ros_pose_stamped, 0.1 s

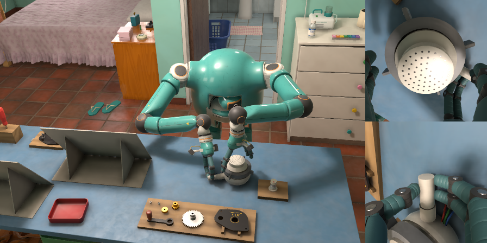R 577 -36 29, 57 19 -80, -76 -24 -61, 15, tips 0 -16 144, 12 17 145, -12 17 146. L 549 69 93, 0 0 -100, 69 -72 0, 126, tips 0 75 146, 12 -74 147, -12 -74 147. Base. Camera 1775 84 1155, -81 -15 -57, -14 99 -6
right_pose: {position: {x: 0.5769, y: -0.0356, z: 0.0285}, orientation: {x: -0.765, y: 0.559, z: -0.186, w: 0.260}}
right_gripper: {position: 0.0155}
right_thumb: {thumb_x: 0.0000, thumb_y: -0.0155, thumb_z: 0.1440}
right_index: {index_x: 0.0115, index_y: 0.0169, index_z: 0.1455}
right_middle: {middle_x: -0.0115, middle_y: 0.0172, middle_z: 0.1456}
left_pose: {position: {x: 0.5493, y: 0.0692, z: 0.0933}, orientation: {x: 0.927, y: 0.375, z: 0.002, w: 0.000}}
left_gripper: {position: 0.1261}
left_thumb: {thumb_x: 0.0000, thumb_y: 0.0749, thumb_z: 0.1457}
left_index: {index_x: 0.0115, index_y: -0.0736, index_z: 0.1467}
left_middle: {middle_x: -0.0115, middle_y: -0.0741, middle_z: 0.1468}
base: {forward: 0.0000, left: 0.0000, turn_left: 0.000}

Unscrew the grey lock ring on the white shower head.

right_pose: {position: {x: 0.5768, y: -0.0354, z: 0.0289}, orientation: {x: -0.765, y: 0.559, z: -0.186, w: 0.260}}
right_gripper: {position: 0.0005}
right_thumb: {thumb_x: 0.0000, thumb_y: 0.0076, thumb_z: 0.1328}
right_index: {index_x: 0.0115, index_y: -0.0029, index_z: 0.1374}
right_middle: {middle_x: -0.0115, middle_y: -0.0037, middle_z: 0.1366}
left_pose: {position: {x: 0.5492, y: 0.0692, z: 0.0936}, orientation: {x: 0.990, y: 0.139, z: 0.002, w: 0.001}}
left_gripper: {position: 0.1255}
left_thumb: {thumb_x: 0.0000, thumb_y: 0.0751, thumb_z: 0.1456}
left_index: {index_x: 0.0115, index_y: -0.0732, index_z: 0.1466}
left_middle: {middle_x: -0.0115, middle_y: -0.0734, middle_z: 0.1466}
